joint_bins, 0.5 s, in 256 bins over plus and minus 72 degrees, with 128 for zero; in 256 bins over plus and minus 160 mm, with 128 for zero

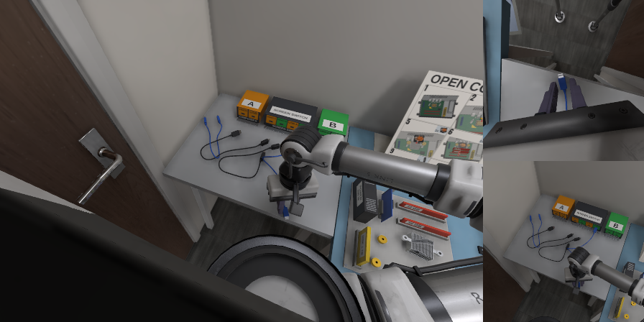R joints 68 105 -98 145 -81 79 46, 494 0 38, -13 -8 -99, -47 88 -1, 23. Torso joints 556. Camera 238 27 575, 54 22 -81, 37 -93 0

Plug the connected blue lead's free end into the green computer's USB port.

127 125 121 127 120 125 129 54 128
